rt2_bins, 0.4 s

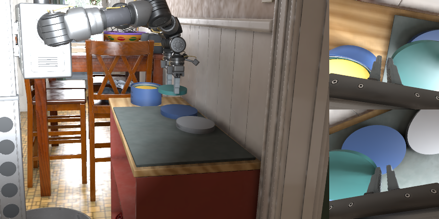R 612 -78 126, 0 -1 -100, -26 -97 1, 13. L 668 136 126, 0 1 -100, -25 -97 -1, 14. Base. Camera -108 -1642 451, 38 90 -23, 92 -39 2

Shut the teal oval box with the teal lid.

0 121 189 135 129 128 113 220 134 185 136 127 128 113 219 128 128 128
